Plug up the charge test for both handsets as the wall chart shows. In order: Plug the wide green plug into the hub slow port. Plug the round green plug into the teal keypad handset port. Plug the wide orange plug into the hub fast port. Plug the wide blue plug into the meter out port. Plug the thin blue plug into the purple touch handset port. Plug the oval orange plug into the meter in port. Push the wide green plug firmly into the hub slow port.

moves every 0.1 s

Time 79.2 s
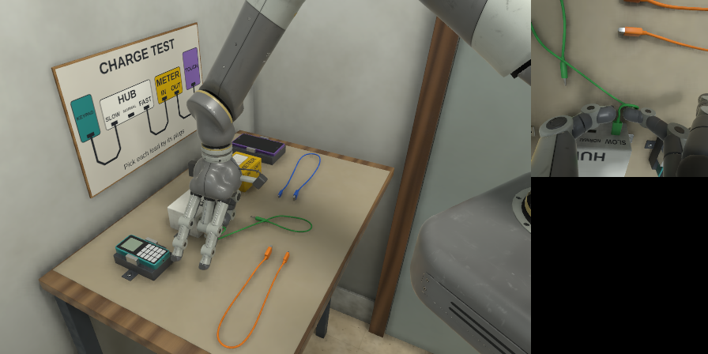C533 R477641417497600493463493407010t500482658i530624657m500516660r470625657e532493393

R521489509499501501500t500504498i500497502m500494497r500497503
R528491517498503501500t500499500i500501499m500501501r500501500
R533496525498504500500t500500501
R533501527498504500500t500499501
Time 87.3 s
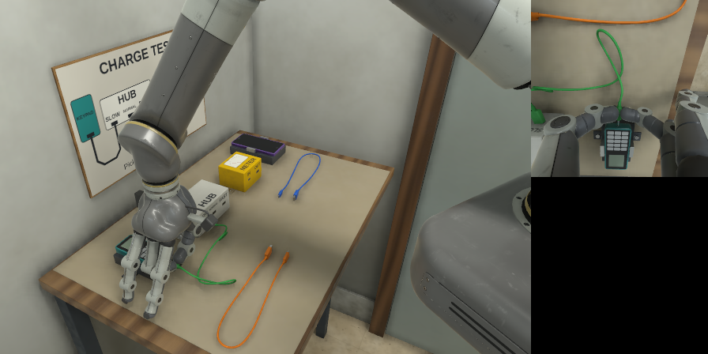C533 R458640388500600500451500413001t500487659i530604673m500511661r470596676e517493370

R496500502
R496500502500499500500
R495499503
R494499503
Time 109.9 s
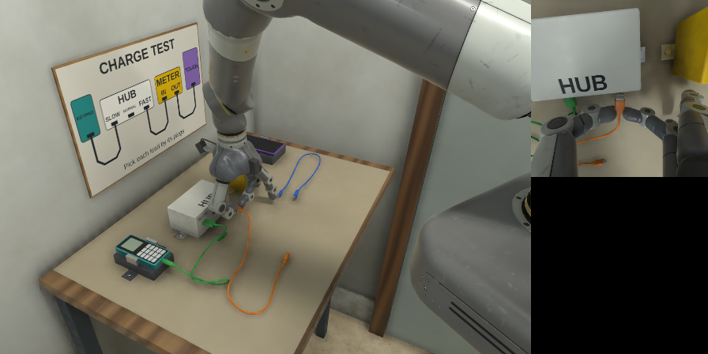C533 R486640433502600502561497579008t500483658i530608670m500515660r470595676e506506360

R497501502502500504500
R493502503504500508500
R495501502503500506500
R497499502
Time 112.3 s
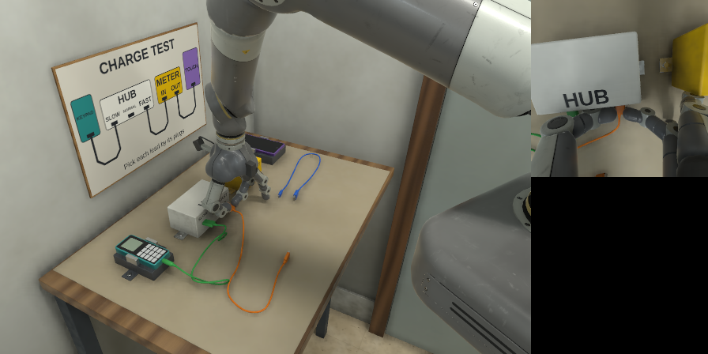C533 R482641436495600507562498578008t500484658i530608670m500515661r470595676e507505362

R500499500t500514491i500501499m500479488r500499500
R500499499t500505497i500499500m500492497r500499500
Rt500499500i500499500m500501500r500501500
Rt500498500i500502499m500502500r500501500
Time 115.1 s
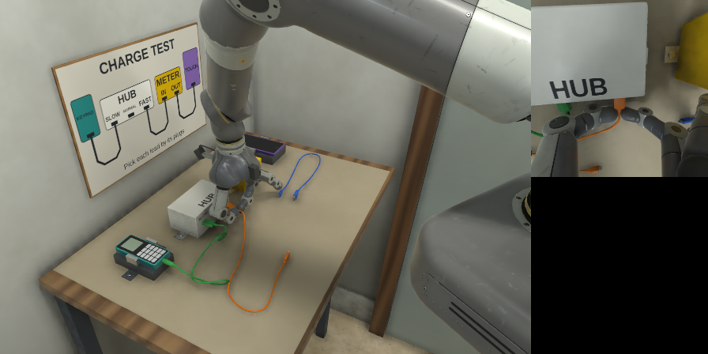C533 R486643434504600505558494581002t500485658i530625657m500511661r470624657e505508360

Rt500499500m500498500
Rt500505497i500497502m500492495r500497503
Rt500510495i500493506m500487492r500494505
Rt500509495i500493506r500493506
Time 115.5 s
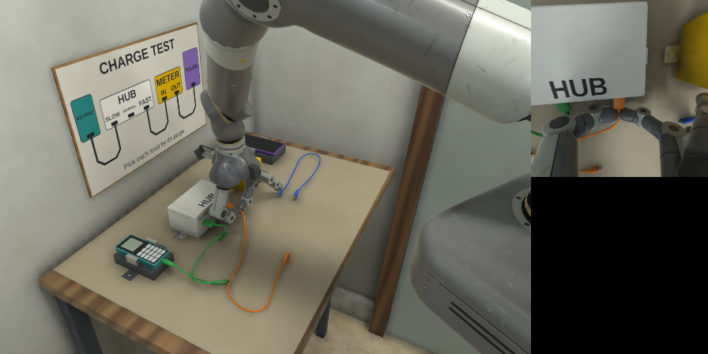C533 R486643434504600505558494581000t500486657i530622659m500509660r470622659e505508360

Rt500508496i500492506r500492506
Ri500492506m500488493r500492506
R500499501t500508496i500492506r500492506
R500498502i500492505m500487492r500492505
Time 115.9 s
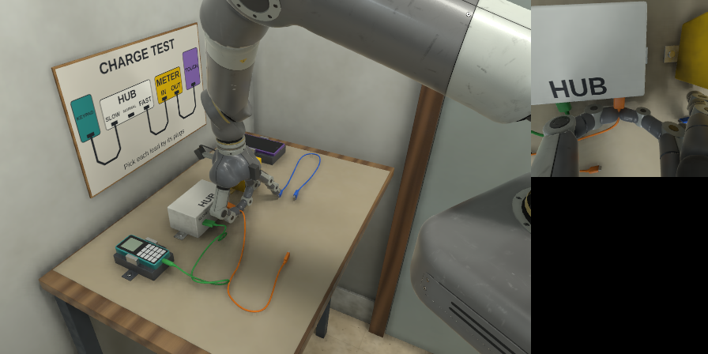C533 R486643434504600505558494581000t500487657i530612667m500508660r470612667e505508360

Rt500509495i500492505m500486491r500492505
R498499502t500510494i500492505m500483490r500492505
R497499502t500512493i500492505m500481488r500492505
R496499503t500514492i500492505m500479486r500492504
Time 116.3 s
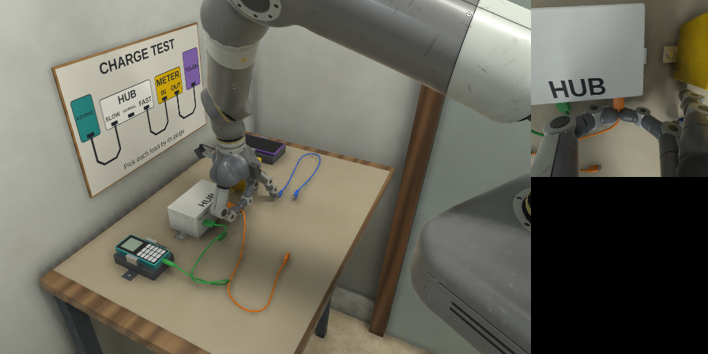C533 R486643434504600505558494581000t500487657i530602673m500508659r470602673e505508360

R495499503t500515490i500494503m500476483r500492504
R494498504t500516490i500497501m500475482r500494503
R494498504r500496502
R493499504i500498501
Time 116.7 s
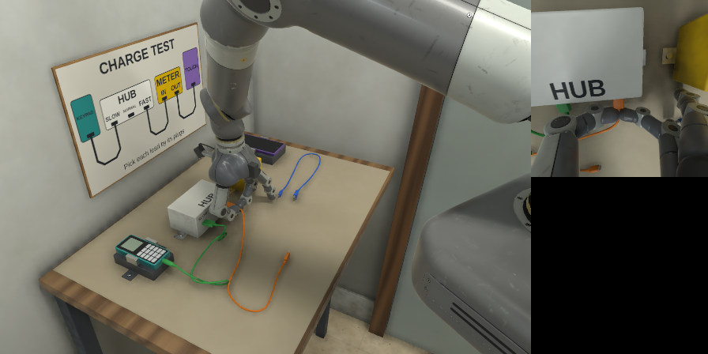C533 R486643435504600505558494581000t500488657i530598675m500508659r470596676e505508360

R492499505t500516490i500497501
R494500504
hold
hold
hold
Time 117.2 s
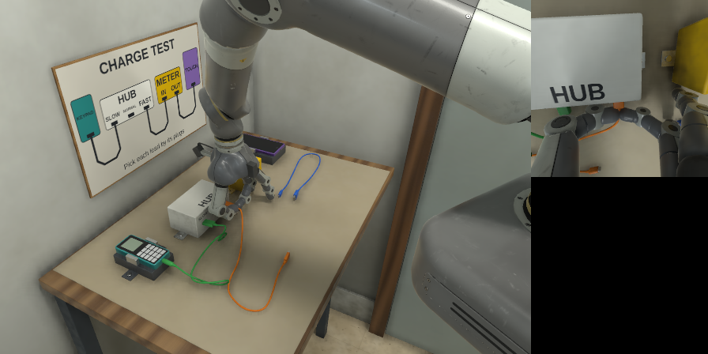C533 R485643435504600505558494581000t500488657i530595676m500508659r470595676e505509361

hold
R497499501
R499499499
R500500499t500510493i500508496m500482488r500507496
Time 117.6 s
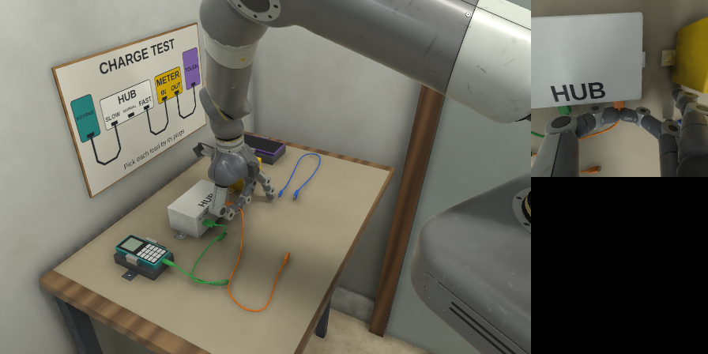C533 R485642435503600505558494581000t500489657i530595676m500508659r470595676e505508361

R499500500t500501498i500520489m500496496r500519489
Rt500494501i500519489m500506501r500521488
R499500500t500493501i500520487m500508501r500517489
Rt500493501i500515489m500508501r500514490
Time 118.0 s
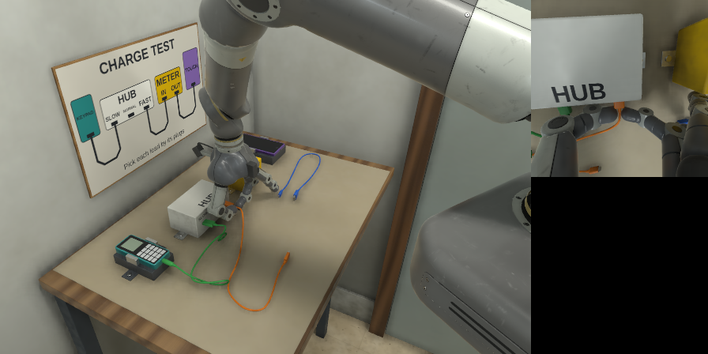C533 R485642435503600505558494581007t500484657i530617663m500514660r470616664e505508361

Rt500495501r500510492
Rt500498500m500501500
Rt500501500i500502498
R502498499t500501500
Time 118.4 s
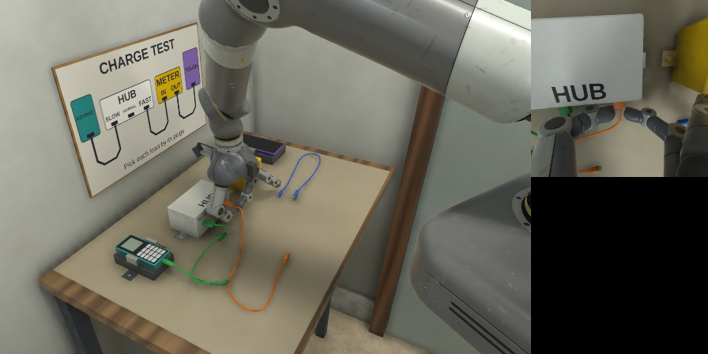C533 R485642435504600505558494581012t500481658i530623659m500517660r470625657e505508360

R504495499t500505500m500496500
R508491499t500502499i500501499m500496498r500499501
R514488501t500507497i500499501m500488494r500496503
R524486508500497500500t500501500i500502498m500497499r500499500
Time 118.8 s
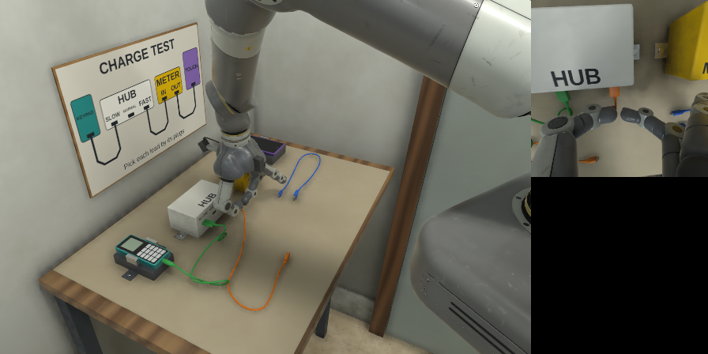C533 R490638435503600505557494582001t500485656i530621660m500509657r470622659e506504360

R533485516499494500500t500506497i500500499m500490495r500498502e513483514
R539489522499491500500t500500502i500503497m500504504r500503497
R540494526499490500500i500505496m500504503
R539498529499489500500i500503497r500501499
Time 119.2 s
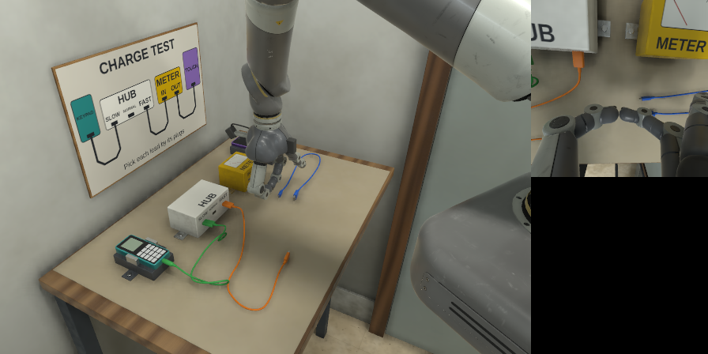C533 R507634445502600505545495589001t500486658i530622659m500511660r470621660e514497369

R538503530499489500500i500505496
R531510526500491500500i500502498r500503497
R524514520500495500500r500504496
R514514511500498500500
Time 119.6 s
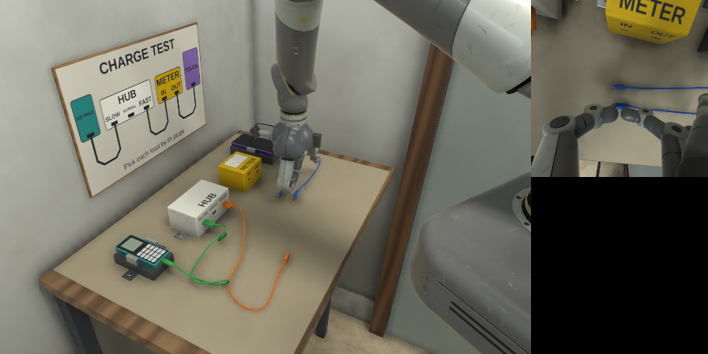C533 R520639456502600504535496594003t500486658i530625657m500512660r470621660e521498383

R506511505
R501507501
hold
hold
hold
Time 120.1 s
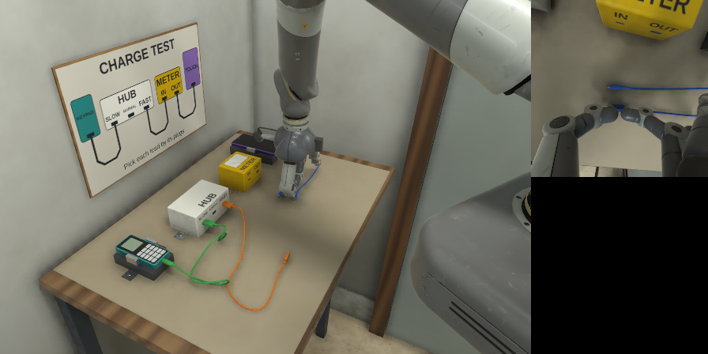C533 R520641456502600505535495594003t500486658i530625657m500512660r470621660e521500385

hold
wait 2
R496502502
R492505503
R493508502
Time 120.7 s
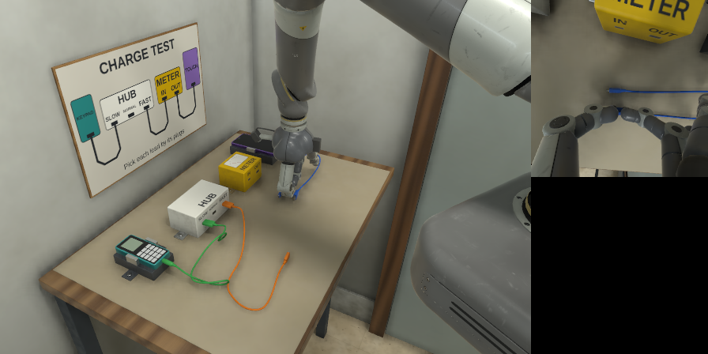C533 R518642457502600505535495594003t500486658i530625657m500512660r470621660e520502386

R498510501
R501510501
R500508500
R500505500
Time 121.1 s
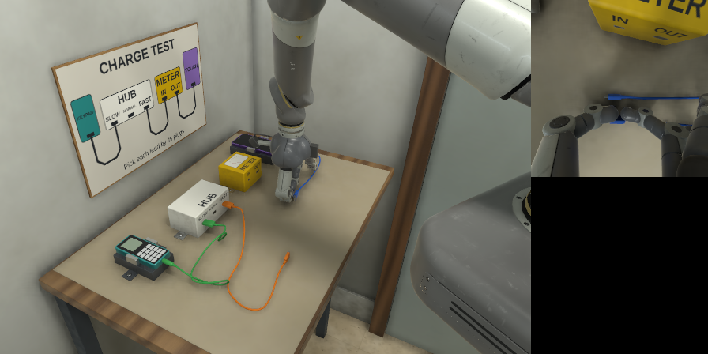C533 R518646457502600504535495594003t500486658i530625657m500512660r470621660e520505387

R500503500
R503501499
R506500497
R511500495t500499500
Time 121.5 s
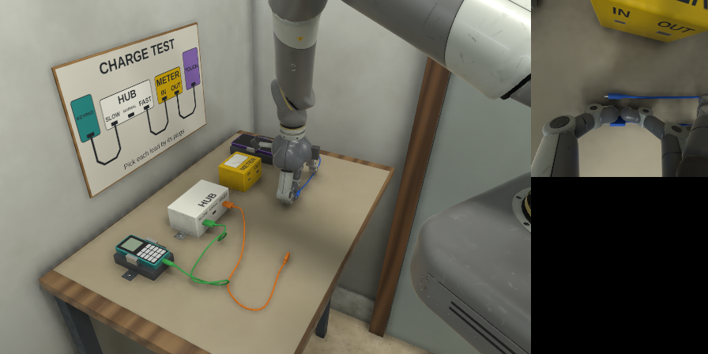C533 R519647457502600505535495594002t500486658i530625657m500512660r470621660e520504388

R515500492
R518500491e505492501
R520500491e506492502
R522500491e509491504
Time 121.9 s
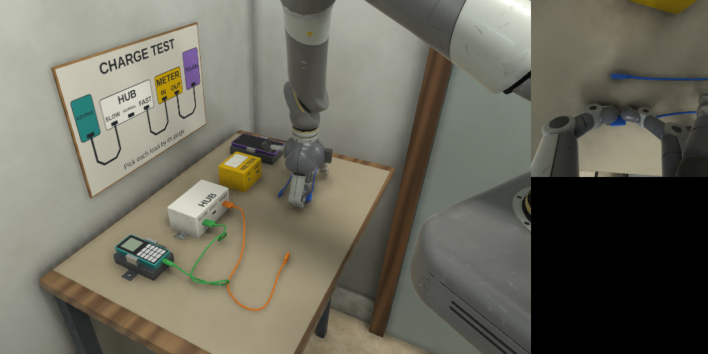C533 R526647453502600505535495594003t500485658i530625657m500512660r470621660e523501388

R522500490e510491504
R519500490
R516500492
R512500495
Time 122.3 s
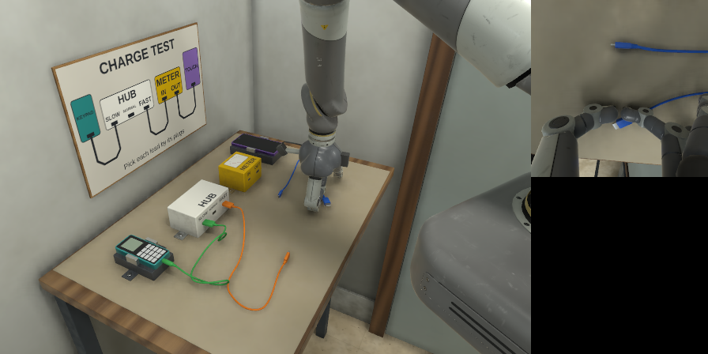C533 R535647449502600505535495594003t500485658i530625657m500512660r470621660e527497390

R508500497
R503498498
R498495500
R497489502
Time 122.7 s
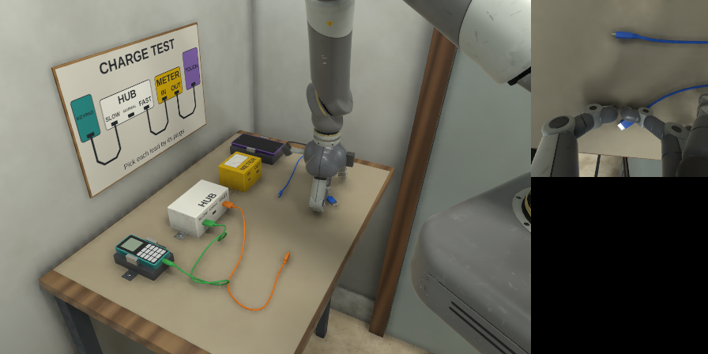C533 R537646448502600505535495594003t500485658i530625657m500512660r470621660e528495390

R497484502
R498486501
R499491500
hold
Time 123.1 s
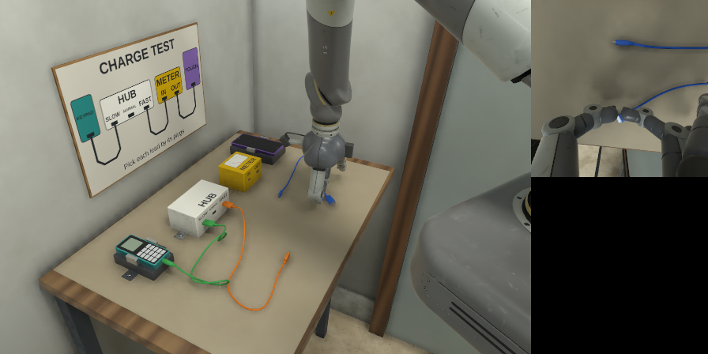C533 R536640448502600505535495594003t500485658i530625657m500512660r470621660e528492387

hold
hold
hold
hold
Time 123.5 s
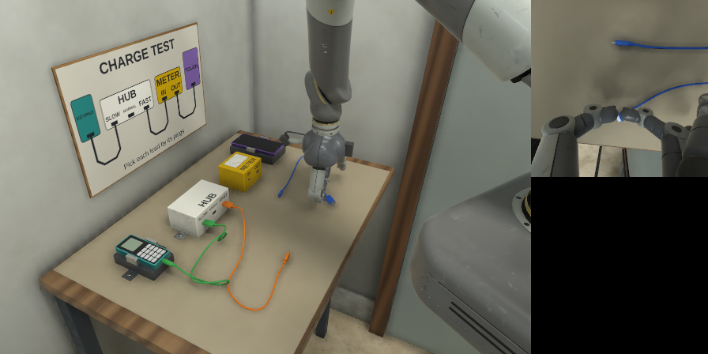C533 R536640449502600505535495594003t500485658i530625657m500512660r470621660e528492387

R497493501
R491488503
R479488508
R469492512
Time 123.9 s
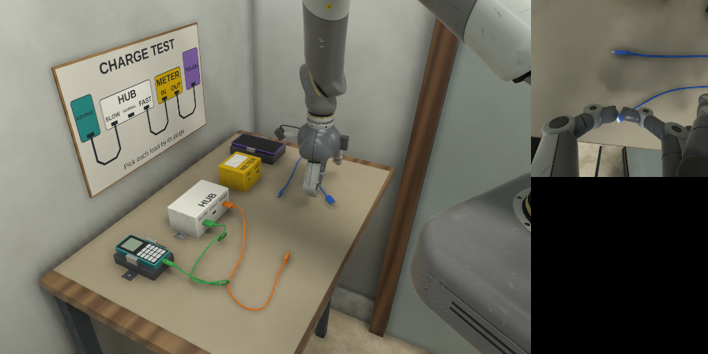C533 R531636450501600505535495594003t500485658i530625657m500512660r470621660e527491384

R463498514
R461505514
R466511512
R474514510
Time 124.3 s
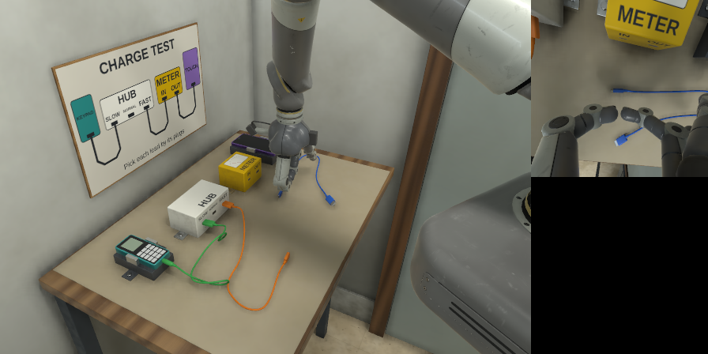C533 R515638456502600504535495594003t500485658i530625657m500512660r470621660e520500383

R485513506
R494510502
R498506501
hold
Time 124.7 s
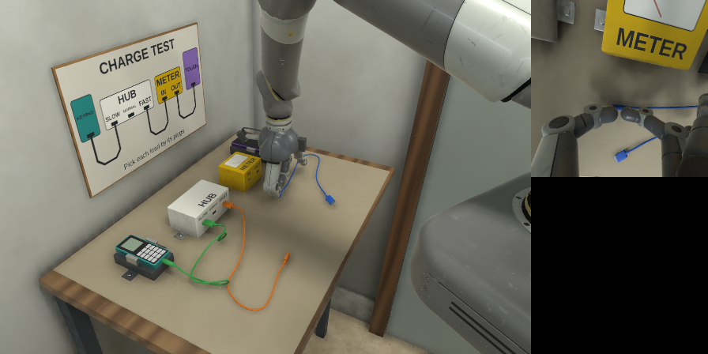C533 R511642458502600504535495594003t500485658i530625657m500512660r470621660e518505384

hold
hold
hold
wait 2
R495502502
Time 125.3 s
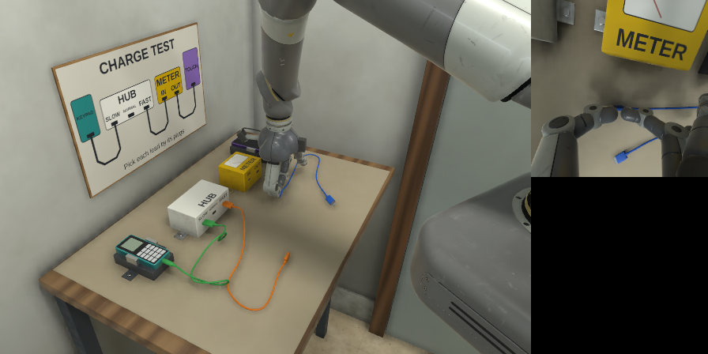C533 R511642458502600505535495594003t500485658i530625657m500512660r470621660e518505384

R490504504
R492506503
R498506500
R501506500
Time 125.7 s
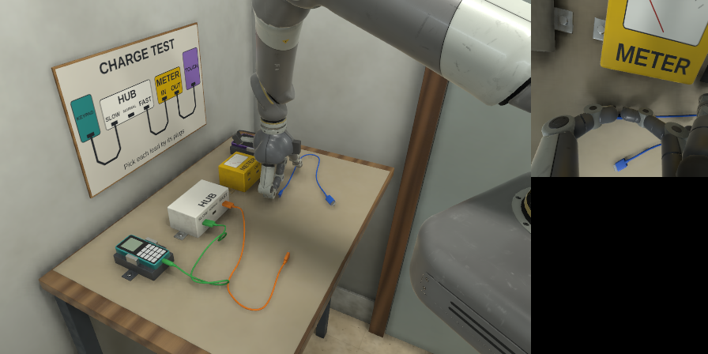C533 R508645459502600504535495594003t500485658i530625657m500512660r470621660e516508385

R501507500
R500505500
R500503500
R503501499
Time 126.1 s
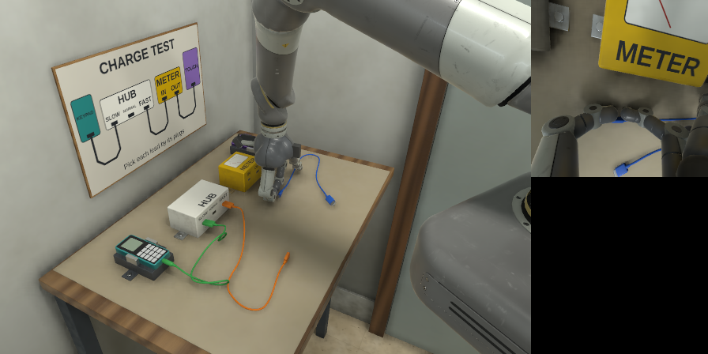C533 R508647459502600504535495594003t500485658i530625657m500512660r470621660e516509386

R507500497e500498499
R513500495e501495499
R517500494
R519500493
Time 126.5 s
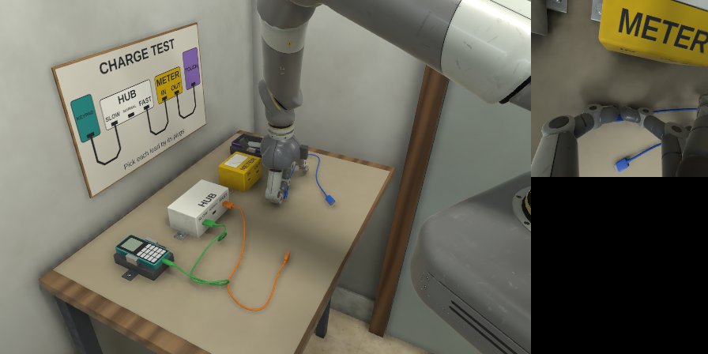C533 R513647457502600505535495594003t500485658i530625657m500512660r470621660e517507386

R520500492
R520500492
R518500493
R514501495
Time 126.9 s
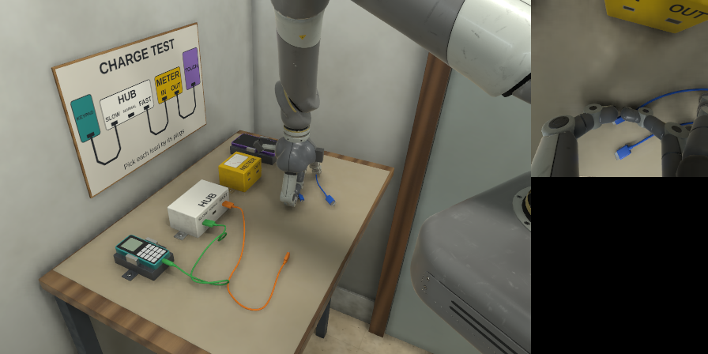C533 R522647454502600505535495594003t500485658i530625657m500512660r470621660e521502387

R508500497
R503498499
R499495500
R497488501
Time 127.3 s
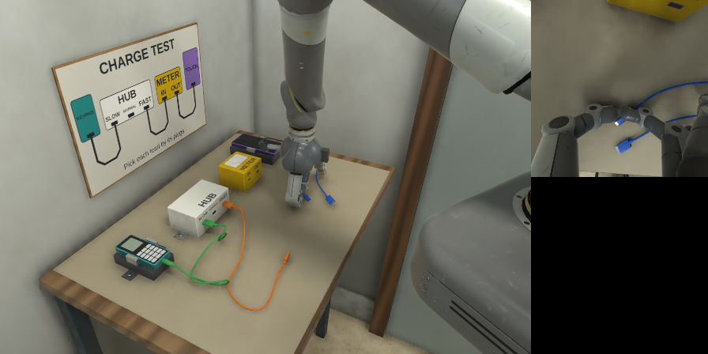C533 R524646453502600505535495594003t500485658i530625657m500512660r470621660e522501387

R497484501
R498486501
R499491501
hold
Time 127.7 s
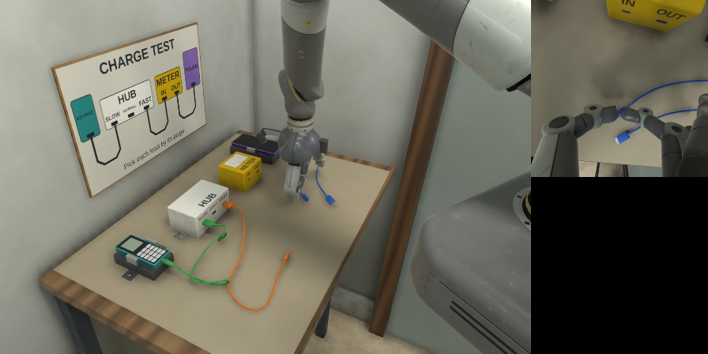C533 R522640454502600505535495594003t500485658i530625657m500512660r470621660e522498385

hold
hold
hold
hold
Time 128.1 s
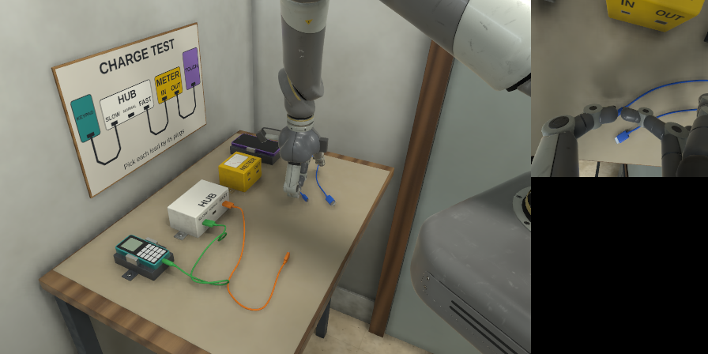C533 R522640454502600505535495594003t500485658i530625657m500512660r470621660e522498384

hold
hold
hold
hold
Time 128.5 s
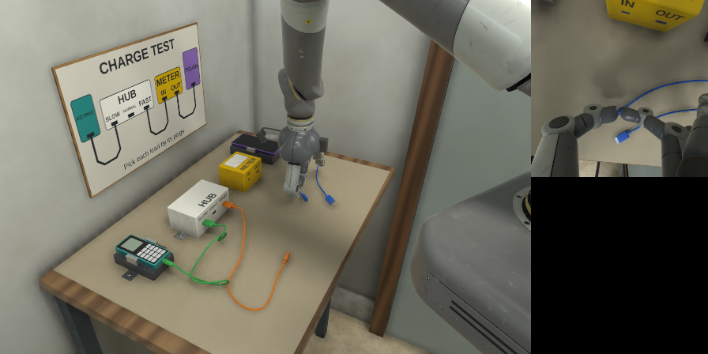C533 R522640454502600505535495594003t500485658i530625657m500512660r470621660e522498385

hold
hold
hold
hold
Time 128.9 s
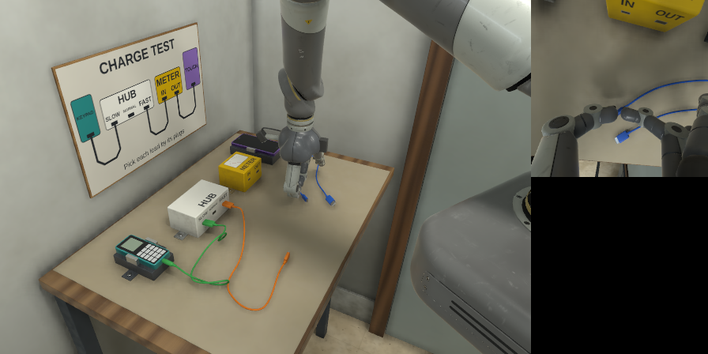C533 R522640454502600505535495594003t500485658i530625657m500512660r470621660e522498385

hold
hold
hold
hold
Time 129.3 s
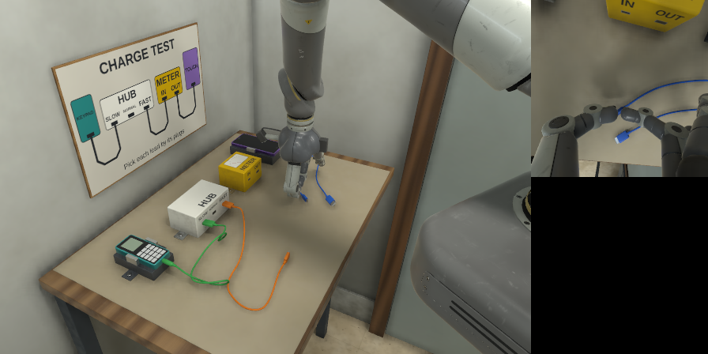C533 R522640454502600505535495594003t500485658i530625657m500512660r470621660e522498385

hold
hold
hold
hold
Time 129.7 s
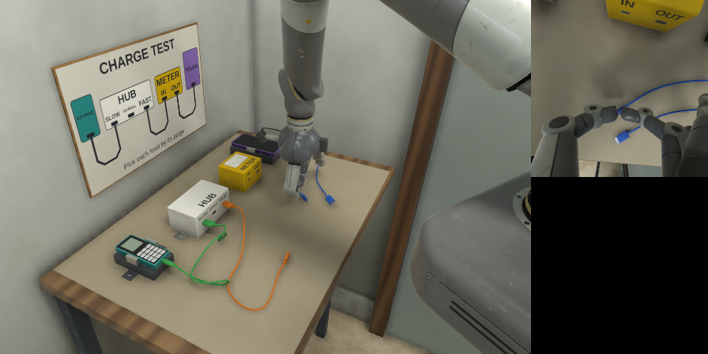C533 R522640454502600505535495594003t500485658i530625657m500512660r470621660e522498385

R504495500500495500500t500497500m500503500
R507491500499488500500
R509492500499476501500m500503500
R510495500499465501500
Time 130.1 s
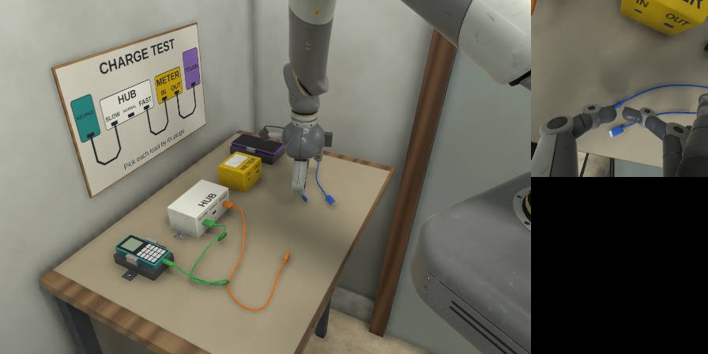C533 R525638453500600504515496599008t500483658i530625657m500515660r470621660e527493387

R511496502498460500500
R511498501498458499500
R510499501498457499500e521494514
R510499501498457500500e521495513
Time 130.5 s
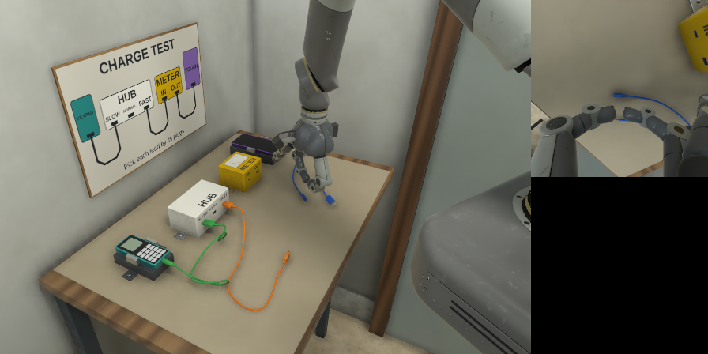C533 R529637454499600501452498588009t500483658i530625657m500515660r470621660e537489394

R510500501499457500500
R510501501499457499500
R510501500499457498500
R510501500499458499500
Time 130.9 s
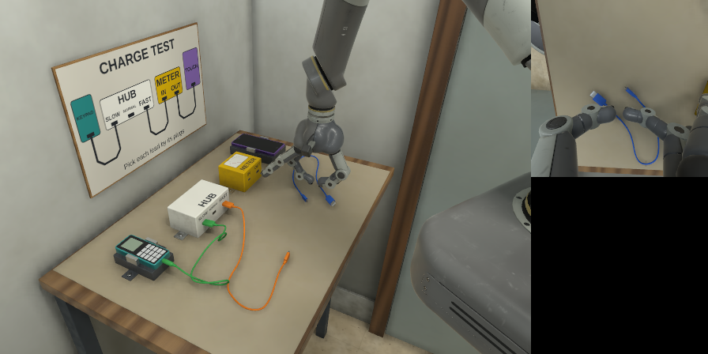C533 R534637454500600500408501539009t500483658i530625657m500515660r470621660e547487399

R510502501500458499500
R510503501500458499500
R509504500500462498500
R509505501500469499500
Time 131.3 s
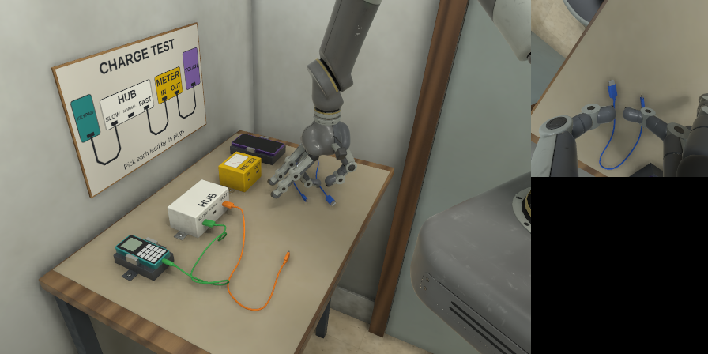C533 R538638454503600500403503476009t500483658i530625657m500515660r470621660e554486403

R507507500500481500500
R505508500500491500500
R502506500
hold
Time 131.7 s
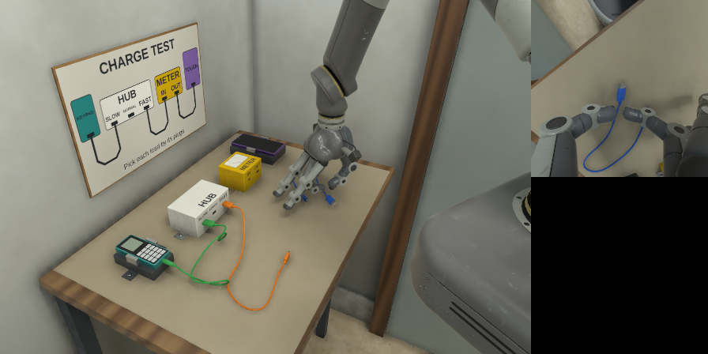C533 R540641455503600501409503458009t500483658i530625657m500515660r470621660e557488406

hold
R501499500500500500500
hold
hold
hold
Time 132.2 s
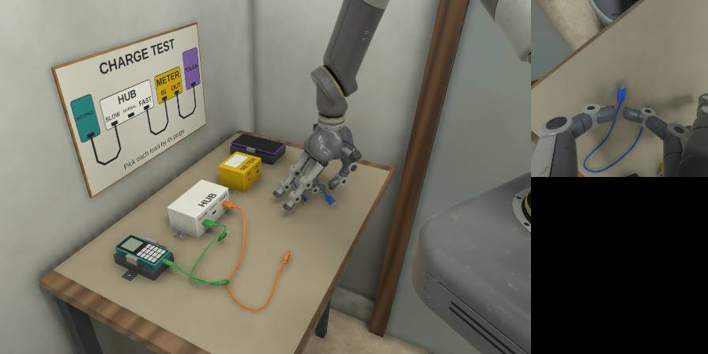C533 R541641455503600501409503458009t500483658i530625657m500515660r470621660e557488406

R498502497500502500500t500498500m500502500
R496505494501503500500t500501500m500499500
R495505492501503500500t500501500m500499500
R495504493500503500500t500501500m500499500
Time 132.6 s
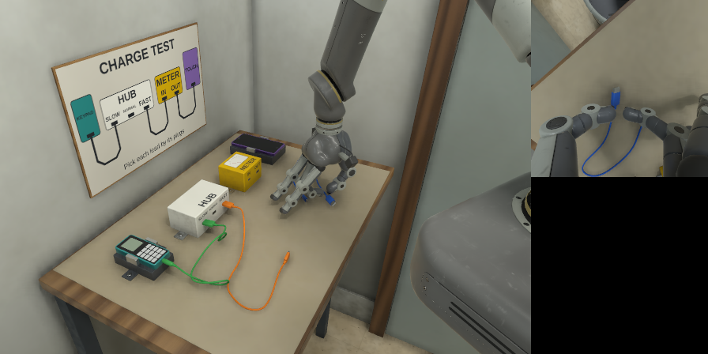C533 R539643452503600501408503462009t500483658i530625657m500515660r470621660e555488405

R497504496
R499505499
R502504501
R504503502
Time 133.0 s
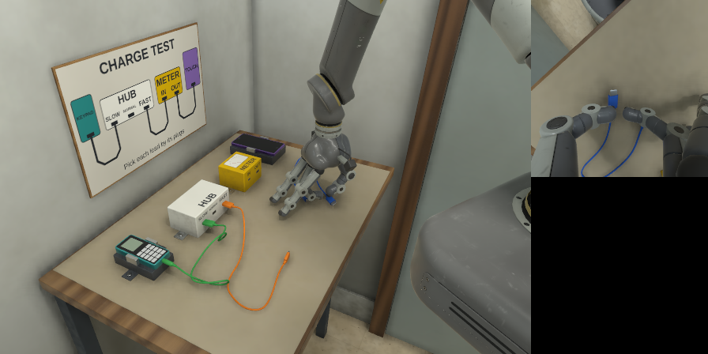C533 R539644452503600501407503463008t500483657i530625657m500515660r470621660e554489405

R506504503
R506505503
R504503501
Rt500499501
